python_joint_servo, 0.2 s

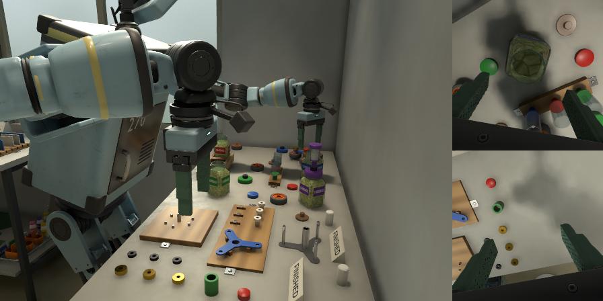R joints 126 77 -99 118 -82 96 -139, 387 -392 266, -1 1 -100, 0 -100 -1, 80. L joints 80 45 -47 68 64 -101 -26, 573 431 153, 0 -1 -100, -62 -78 0, 92. Torso joints 471. Base. Camera 559 -873 494, -23 93 -28, 97 24 0
right.servo_j([2.202, 1.346, -1.730, 2.054, -1.426, 1.671, -2.431])
right.gripper.move(0.080)
left.servo_j([1.397, 0.785, -0.826, 1.180, 1.110, -1.771, -0.451])
left.gripper.move(0.092)
torso.move(0.471)
base.move(0.000, 0.000, 0.000)

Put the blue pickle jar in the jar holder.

right.servo_j([2.203, 1.347, -1.729, 2.057, -1.426, 1.672, -2.429])
left.servo_j([1.396, 0.733, -0.844, 1.093, 1.079, -1.720, -0.490])
